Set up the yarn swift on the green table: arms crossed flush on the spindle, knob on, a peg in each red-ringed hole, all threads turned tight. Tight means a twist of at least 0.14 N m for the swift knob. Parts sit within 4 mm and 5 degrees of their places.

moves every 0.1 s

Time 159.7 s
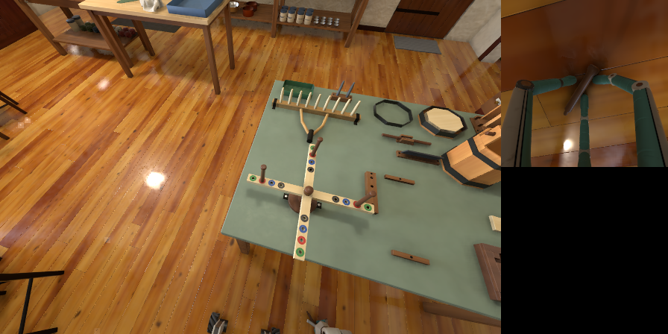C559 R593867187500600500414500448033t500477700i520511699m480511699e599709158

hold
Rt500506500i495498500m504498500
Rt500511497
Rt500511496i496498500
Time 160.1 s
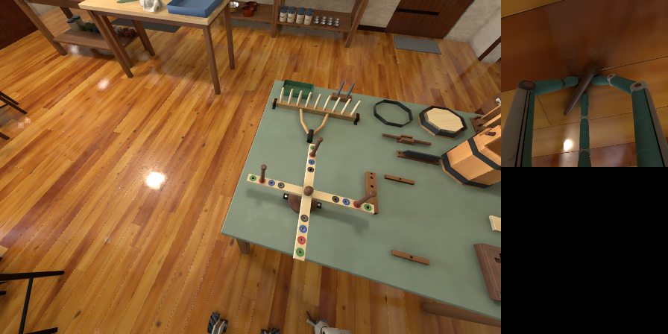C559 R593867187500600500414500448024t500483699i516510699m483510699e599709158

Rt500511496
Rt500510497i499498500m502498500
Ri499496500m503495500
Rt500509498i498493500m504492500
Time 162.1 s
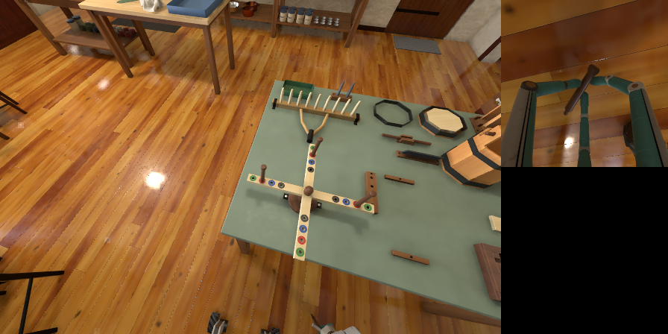C559 R593840187501600500414501448020t500487697i516509700m484509700e615688153

R498477500
hold
R499496499
hold
hold
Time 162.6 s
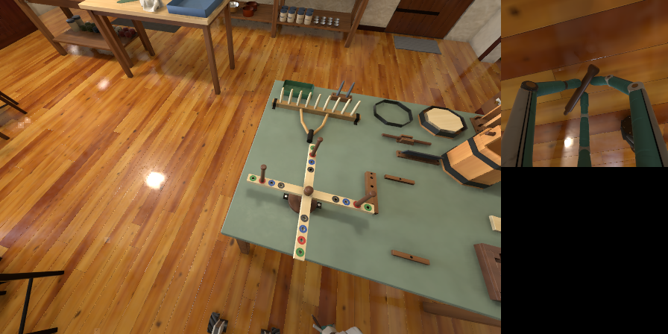C559 R593836187500600500414500448020t500487697i516509700m484509700e617684152

hold
hold
R500499500
hold
hold
R500499500
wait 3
R499498500
R499495501e498499499
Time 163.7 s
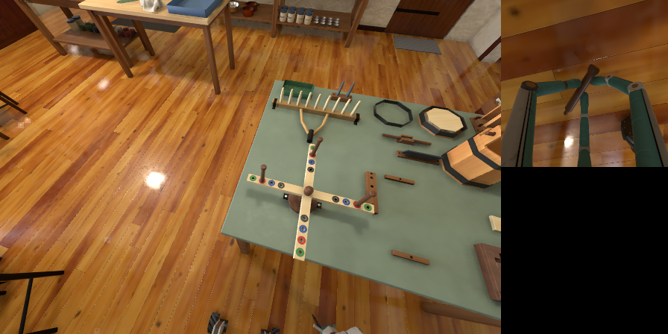C559 R593837187500600500414500448020t500487697i516509700m484509700e617684152

R500491502501500500500e497496495
R500485502e496492492
R500481502e495489490
R499477502e494486489
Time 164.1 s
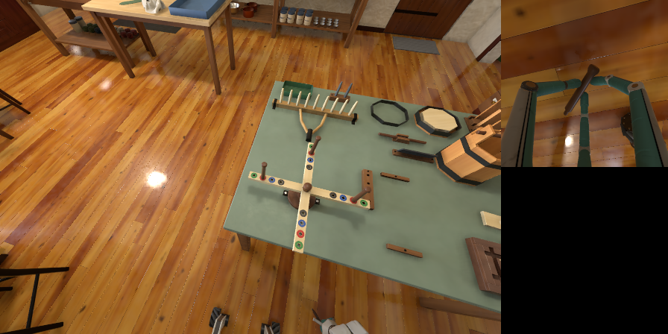C559 R595838196500600501414501448020t500487697i516509700m484509700e617688157

R500473502e494482488
R500470500501500500500e495479488
R500467500e496476488
R499469500e495478490
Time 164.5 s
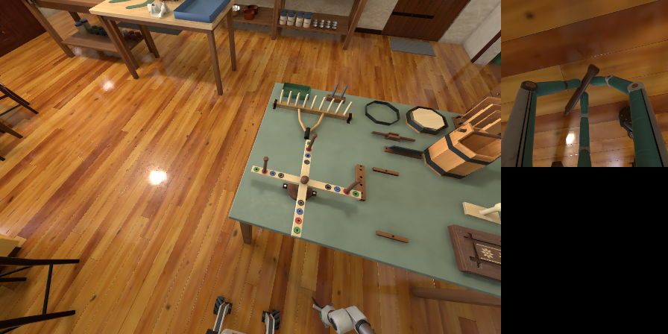C559 R598841211500600502414501448020t500487697i516509700m484509700e619693167

R499470500e494479491
R499473500e493481492
R499472500e493480492
R499471500e494479492
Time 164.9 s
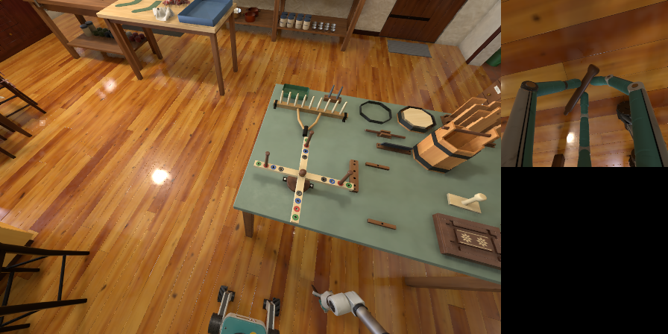C559 R601844226500600502414501448020t500487697i516509700m484509700e620697179

R499471499e494479492
R500473499e493480493
R500471500e493479492
R499472499e493479493
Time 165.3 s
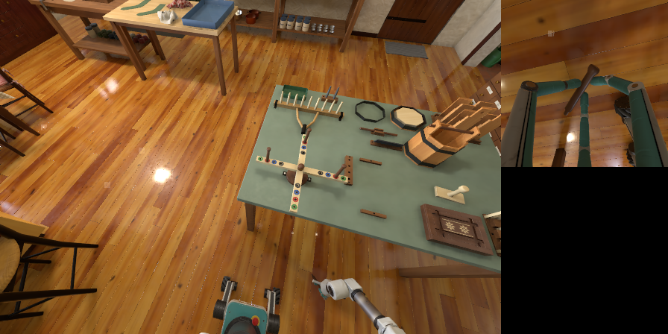C559 R604846239500600502414501448020t500487697i516509700m484509700e621700188

R498470499e494478493
R499472499e494479494
R499473499e494479494
R499474499e494480495
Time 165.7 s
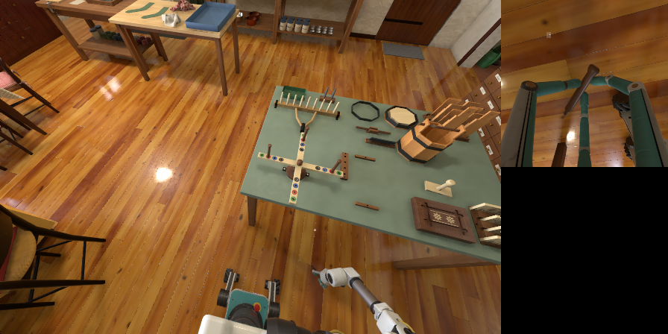C559 R606848254500600502414501448020t500487697i516509700m484509700e622704201

R499474499e494480495
R499472499e495478495
R499472499e495478495
R499473499e495479495
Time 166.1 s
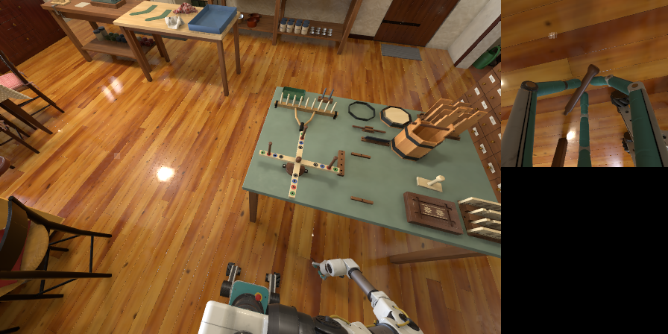C559 R609849264500600502414501448020t500487697i516509700m484509700e623706210

R499474498e495480496
R499474498e495480496
R499473498499500499500e495479496
R499474498e495479497
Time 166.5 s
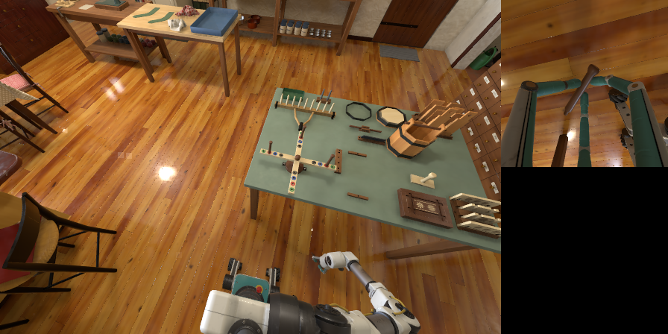C559 R610850272500600502414501448020t500487697i516509700m484509700e623706216

R499473499e495479497
R499473499e496478497
R499474499e496478497
R499474499e496479497
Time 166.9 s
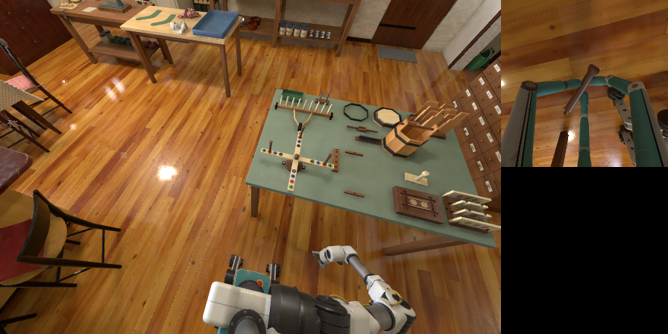C559 R612850280501600501414501448020t500487697i516509700m484509700e624709224

R499475499e496479497
R499475499e496479497
R499475498e496479497
R499474498e496478497
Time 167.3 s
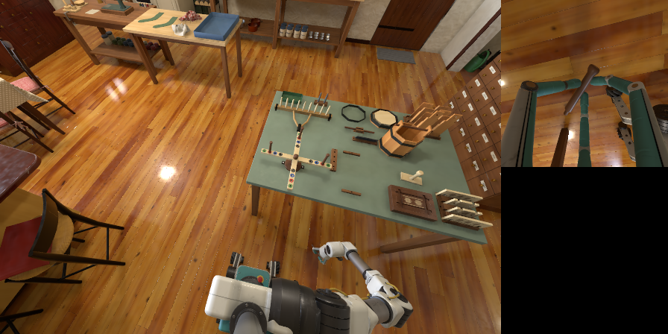C559 R613850285501600501414501448020t500487697i516509700m484509700e624710228

R499472498e496477497
R499472499e496476498
R499473499499500501500e496477499
R499476499e495479499
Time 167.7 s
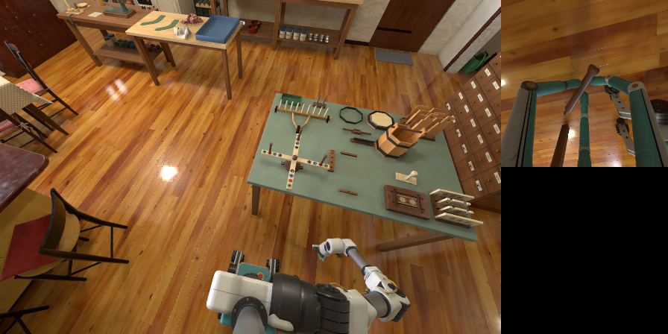C559 R614851290500600501414501448020t500487697i516509700m484509700e624711232

R499480499e494483500
R498485498e495487499
R498490499e496492499
R499494499
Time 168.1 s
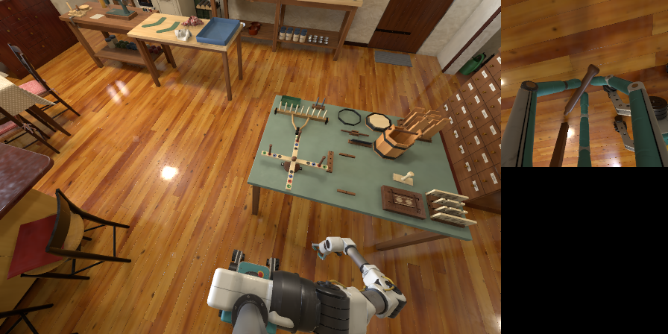C559 R614853291500600500414500448020t500487697i516509700m484509700e623711234

hold
hold
hold
Re498503496
Re494508490
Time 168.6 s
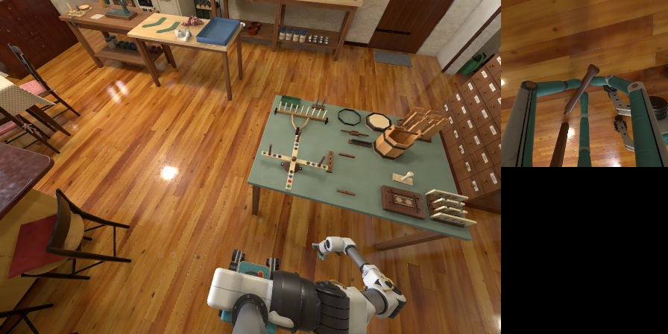C559 R614852292500600500414500448020t500487697i516509700m484509700e622711234

Re489513484
Re486516482
Re484517481
Re483518482
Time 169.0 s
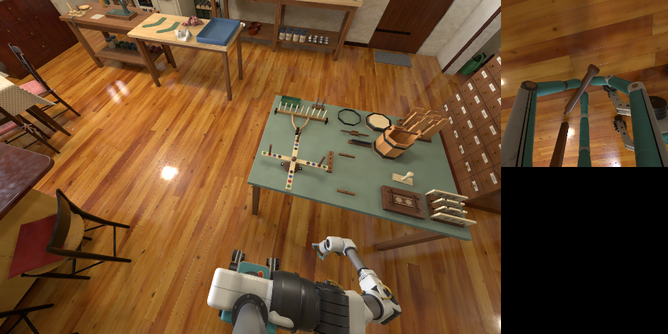C559 R614853292499600500414500448020t500487697i516509700m484509700e619716228

R499498500501500499500e482519482
Re480519483
Re478520484
Re476520485
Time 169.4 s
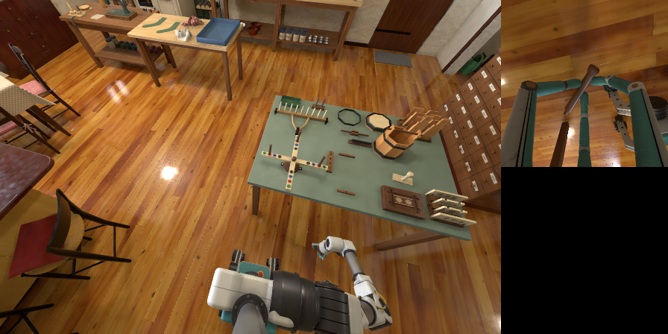C559 R614852292500600501414500448020t500487697i516509700m484509700e612722222

Re474521487
Re472521488
Re471521490
R499496499e474518492
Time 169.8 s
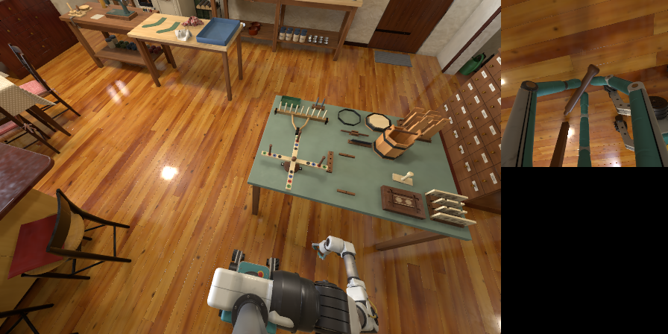C559 R614852292500600501414500448020t500487697i516509700m484509700e603729217

R497490501e485510493
R495481504501498499500e497501492
R493470507503495499500e507493488
R491461508505491500500e513487482
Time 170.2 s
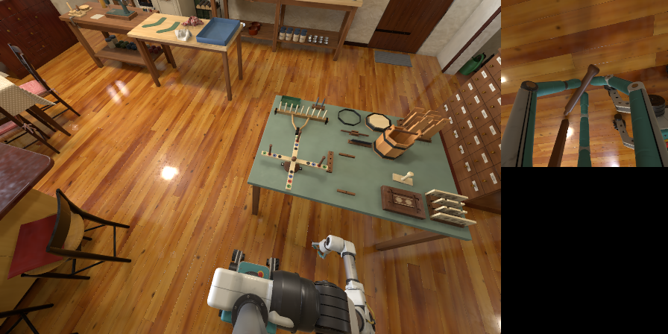C559 R613846293500600503416502446020t500487697i516509700m484509700e600731214

R490455509508486501500e516482478
R488453508510482501500
R488453508511480500500
R488454508512480499500
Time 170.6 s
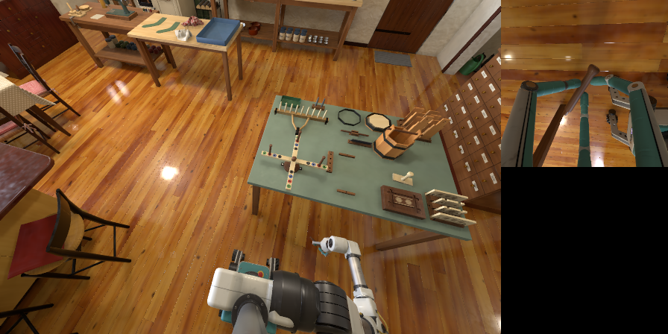C559 R609830297499599514429509430020t500487697i516509700m484509700e606724206

R489455508512480499500
R488455508512479498500
R488455508512479498500
R488455508513480497500
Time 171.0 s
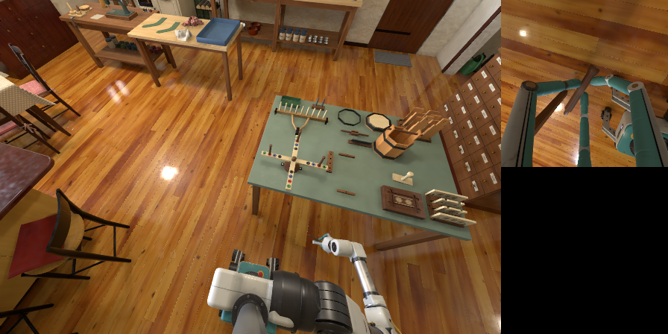C559 R606817301497597525445520419020t500487697i516509700m484509700e612714199

R489456508513480496500
R489456508513481495500e511474482
R489456508513481495500e508477482
R488456508513481494500e508476483
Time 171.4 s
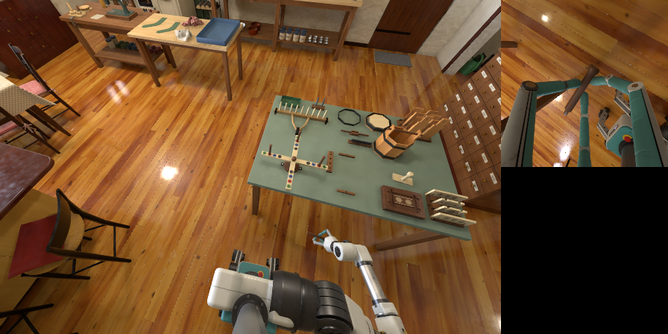C559 R602800305494591540469537412020t500487697i516509700m484509700e617705193

R489455509513481494500e511472486
R488455509513481493500
R488456509513482492500
R488457508513482491500
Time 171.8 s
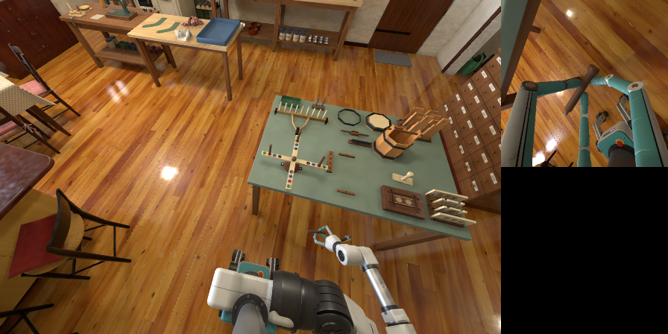C559 R598785309492585552492552415020t500487697i516509700m484509700e620696188

R488456509514483491500
R488456509514483491500
R488456509514484490500
R488457509514484489500e498485486
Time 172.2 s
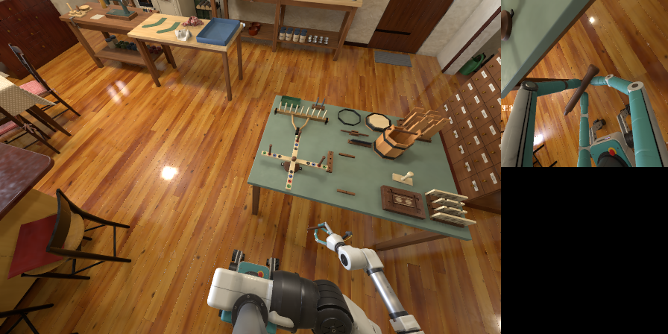C559 R595770313489577563515564425020t500487697i516509700m484509700e622688185

R488457509514484488500e489497481
R488457510514485488500e482507479
R488457511515486487500e478514480
R487458512515486487500e477517483
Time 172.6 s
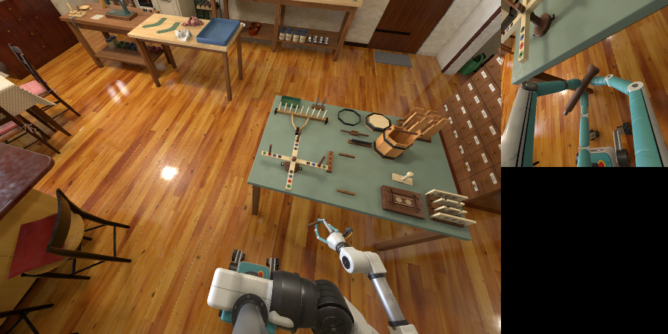C559 R591755317488567573537571441020t500487697i516509700m484509700e617689178

R487458513515486487500e482514488
R486459515514487486500e485515492
R486460516514488486500e491511497
R484461518515488485500
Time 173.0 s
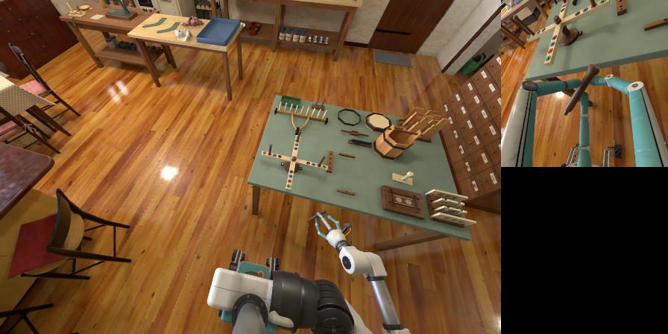C559 R587740322486556581557572460020t500487697i516509700m484509700e611696175

R484462520515489485500
R483464522515489484500
R482466525515490484500
R481469527515491484500
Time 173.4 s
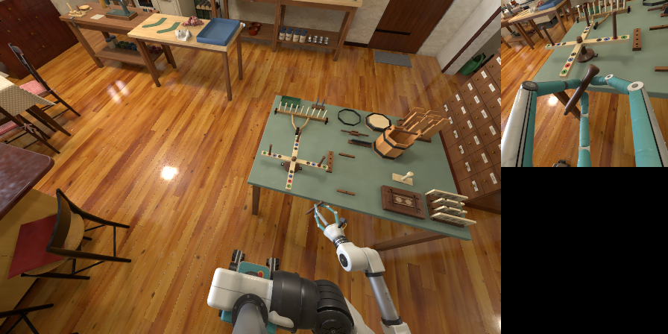C559 R582728330485544588573565480020t500487697i516509700m484509700e613697179

R480472530515491484500
R479475533515492484500
R479479535515492483500
R478484538515493483500
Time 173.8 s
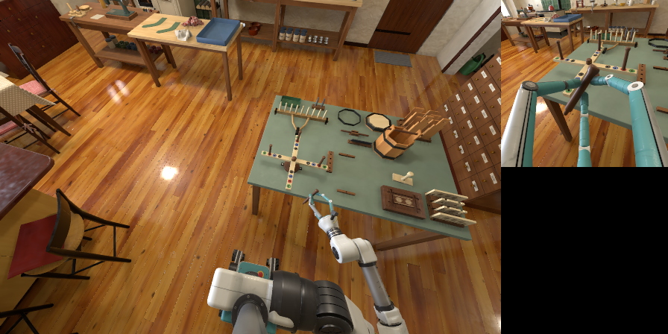C559 R575719342483531594586551498020t500487697i516509700m484509700e615704189

R478490539515494483500
R479495540515495482500
R479500540515496482500e486534535
R479503541515496482500e478538534
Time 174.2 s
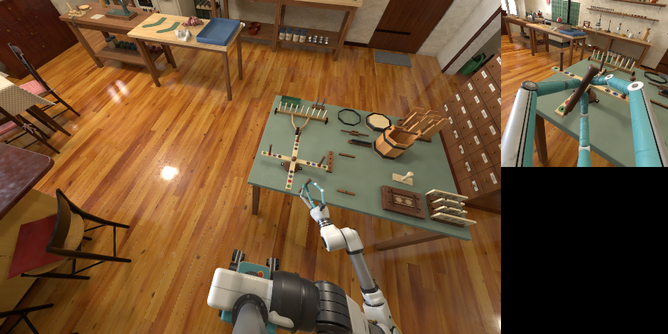C559 R568717356483518597594531511020t500487697i516509700m484509700e613715201

R479506541515497482500e472539533
R478509542515497482500e471537534
R477515543514498482500e470533535
R478522541512499485500e472528534
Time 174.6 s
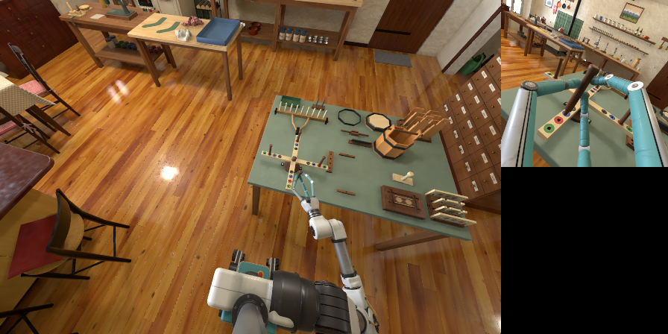C559 R561720370482504598598509517020t500487697i516509700m484509700e602729213

R482529534509500489500e479519527
R487532523e489510518
R493528511502500497500e498503509
R497519503
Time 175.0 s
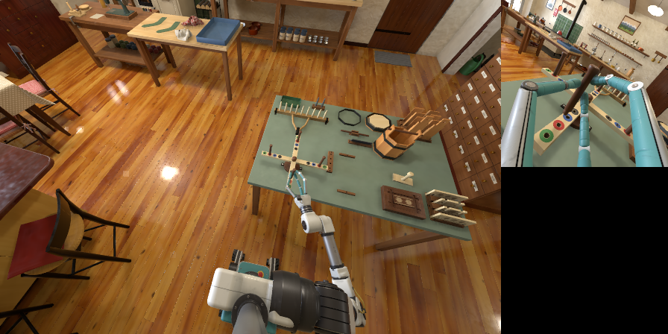C559 R558730378483500598598500517020t500487697i516509700m484509700e596735221

R499510500
R499503499
hold
hold
R499501497498500500500
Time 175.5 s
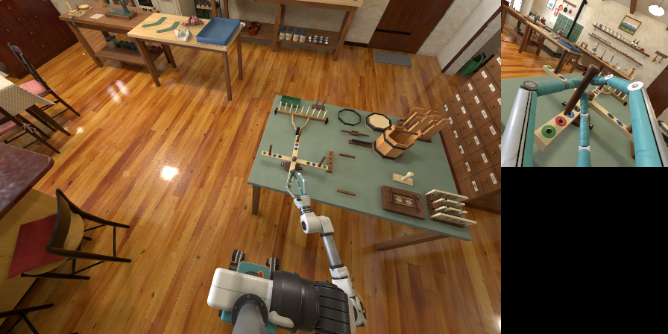C559 R558732378482500598598500518020t500487697i516509700m484509700e597735221

R498503496497500500500
R498504495497500499500
R498503496497500499500
hold
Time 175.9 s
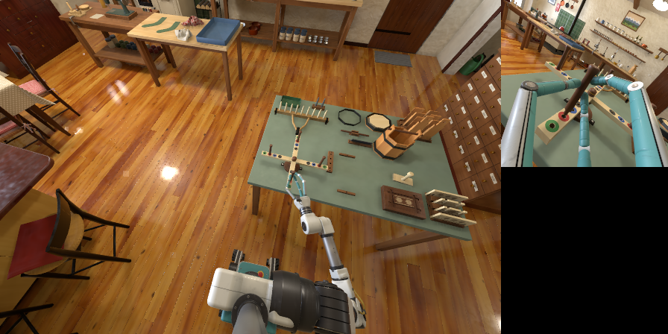C559 R558734377482504598598500518020t500487697i516509700m484509700e596735220

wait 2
R499499499
hold
R499500499
R498501499
R498502500
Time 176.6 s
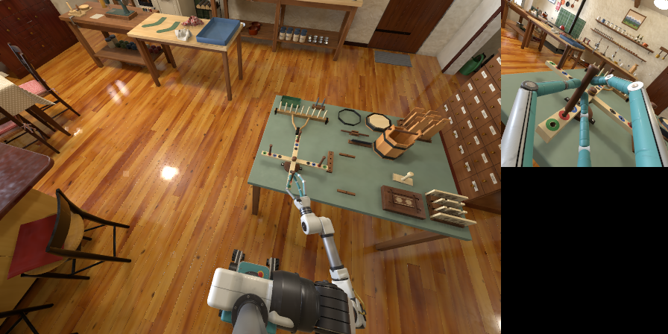C559 R558734377482504598598500518020t500487697i516509700m484509700e596735220

R498502500
R499502500
R499502499
R499503499
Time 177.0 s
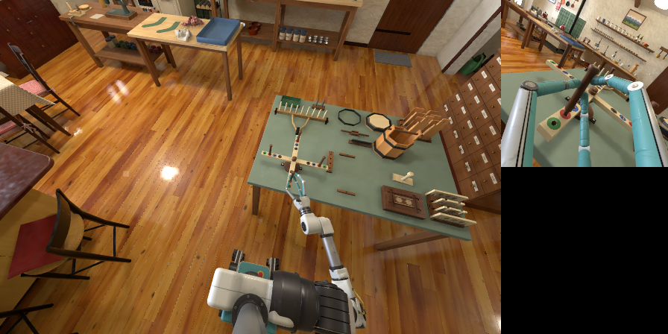C559 R558735377482504598598500518020t500487697i516509700m484509700e596735220

R499504499
hold
hold
R499500499
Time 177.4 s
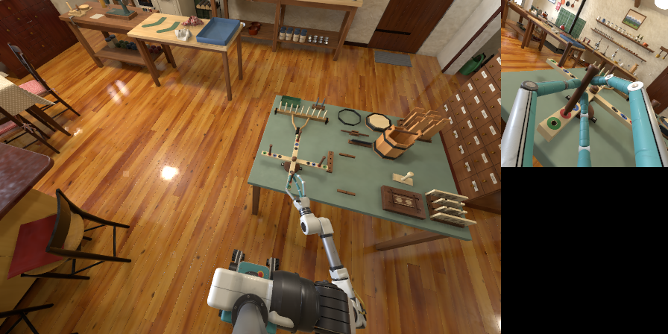C559 R558736377482504598598500518020t500487697i516509700m484509700e596735220

hold
hold
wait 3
R499497500
R499496500
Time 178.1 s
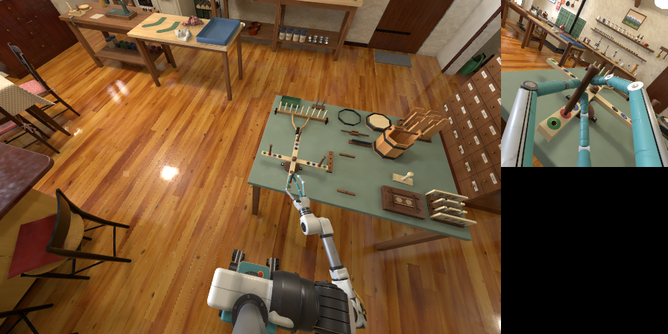C559 R558737377482504598598500518020t500487697i516509700m484509700e596735220

R499494500
R499494500
R499495501
hold
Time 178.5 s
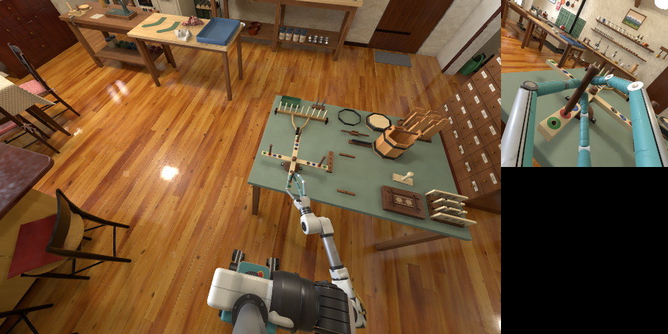C559 R558735377482504598598500518020t500487697i516509700m484509700e596735220

hold
R499500500
R499502499
R499504499
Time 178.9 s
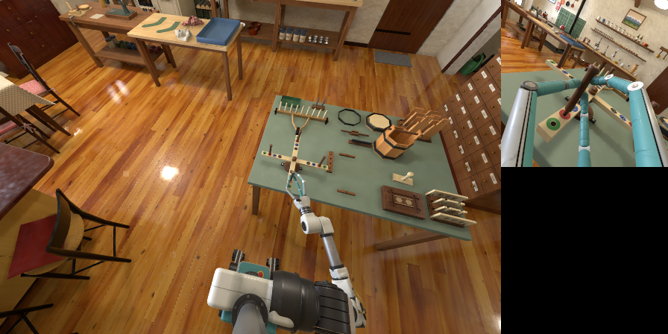C559 R558735378482504598598500518020t500487697i516509700m484509700e596735220

hold
R498502499
hold
hold
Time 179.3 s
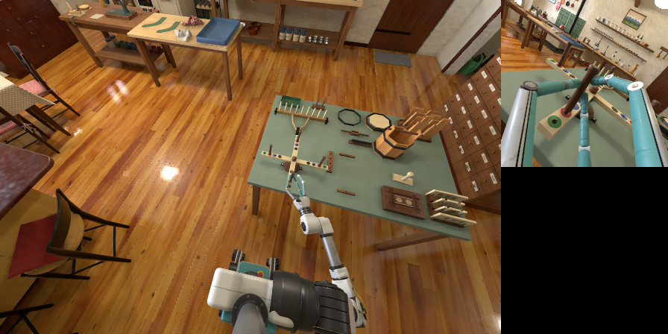C559 R558737377482504598598500518020t500487697i516509700m484509700e596735220

hold
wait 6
R499501499
R499504499
R499506499
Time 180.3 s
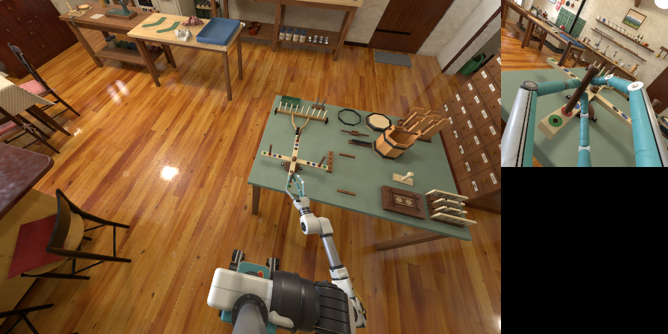C559 R558738377482504598598500518020t500487697i516509700m484509700e596735220

R499505499
hold
hold
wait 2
Rt500494500i507504501m493504501
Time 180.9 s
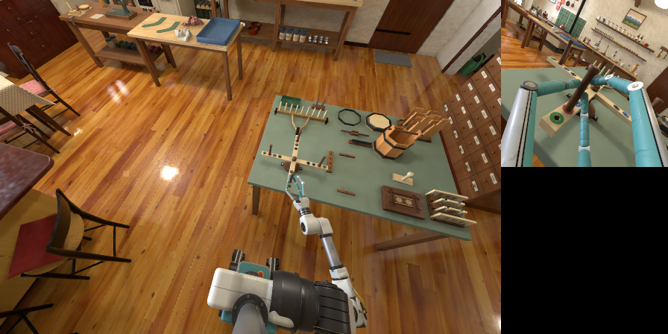C559 R558739377482504598598500518020t500487697i515509700m484509700e597735220

Rt500496499i508504501m492504501
Rt500496499i508505501m492505501
Rt500493500i507505500m493504500
Rt500490502i506504500m494504500
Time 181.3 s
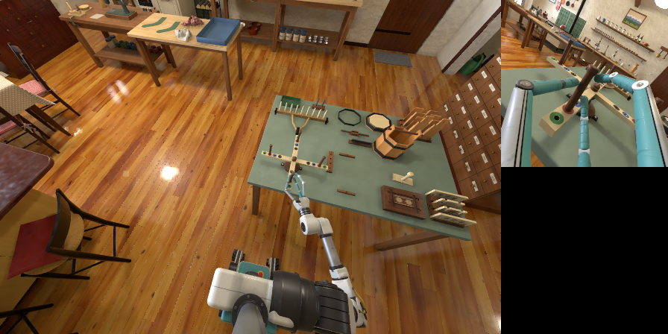C559 R558739377482504598598500518037t500481697i524514701m476514701e597735220

Rt500488502i506504499m494503499
Rt500488502i506504499m494504499
Rt500490501i506504499m494504499
Rt500493501i507504500m493504500
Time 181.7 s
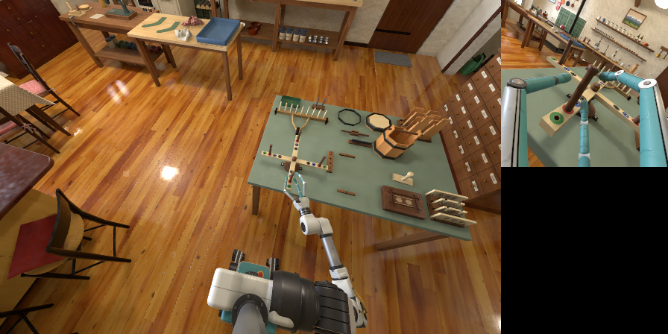C559 R558739377482504598598500518056t500467699i531518700m469518700e597735220

Ri508504500m493504500
Ri507504500m493504500
hold
hold
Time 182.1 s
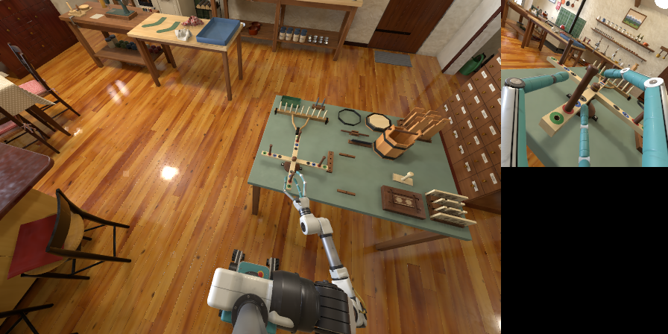C559 R558739377482504598598500518073t500462700i540523700m460523700e597735220

hold
hold
R500498493
R502498484
